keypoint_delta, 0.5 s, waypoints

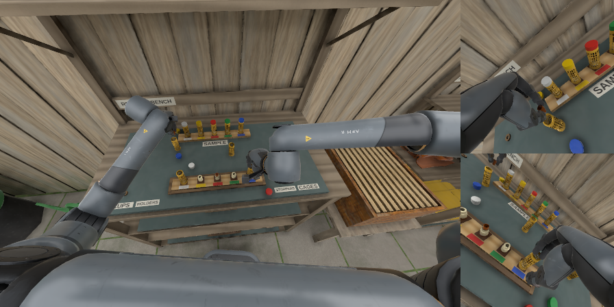R 88 499 298, -1 100 3, -18 -3 98, 37, tips 16 20 124, 26 73 124, 6 73 124, -13 40 66. L -260 490 496, 0 100 0, 6 0 -100, 0, tips 17 -34 123, 24 -58 125, 6 -44 68, -13 -41 60. Base. Head 3 53. Camera 621, 0 80 60, 100 0 0

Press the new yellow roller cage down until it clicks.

R470474558502499489501502498t500500500i500502501m500502501r500500500 L573495482501500496499500505t501495499i500505498m500500500r500500500 B500500500 E501500
